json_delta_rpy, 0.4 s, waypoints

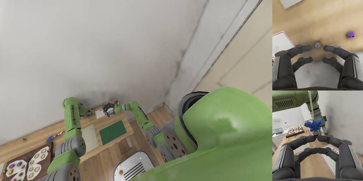R 548 12 112, 40 91 -8, 90 -41 -16, 3, tips 18 -11 131, 18 7 131, -18 6 130, -18 -6 130. L 650 165 20, 15 -7 -99, 39 92 0, 26, tips 19 21 131, 18 -21 131, -18 -21 130, -18 21 130. Base. Camera 101 -39 798, 56 -32 -76, -50 -87 0

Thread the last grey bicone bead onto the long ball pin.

{"right": {"position": {"x": 0.0, "y": -0.1, "z": 0.0}, "rotation": {"roll": 0.1, "pitch": 0.0, "yaw": 0.0}, "grip": 0.00, "thumb": {"thumb_x": 0.0, "thumb_y": 8.8, "thumb_z": -5.7}, "index": {"index_x": 0.0, "index_y": -13.2, "index_z": -8.4}, "middle": {"middle_x": 0.0, "middle_y": -10.9, "middle_z": -6.4}, "ring": {"ring_x": 0.0, "ring_y": 11.9, "ring_z": -7.3}}, "left": {"position": {"x": 2.0, "y": -1.7, "z": -15.9}, "rotation": {"roll": 0.0, "pitch": -0.2, "yaw": 0.0}, "thumb": {"thumb_x": 0.2, "thumb_y": -0.2, "thumb_z": 0.2}, "index": {"index_x": 0.0, "index_y": -0.2, "index_z": 0.1}, "middle": {"middle_x": 0.0, "middle_y": -0.1, "middle_z": -0.1}, "ring": {"ring_x": 0.0, "ring_y": 0.6, "ring_z": 0.5}}, "base": {"forward": 0.1, "left": 0.2, "turn_left": 0.0}}
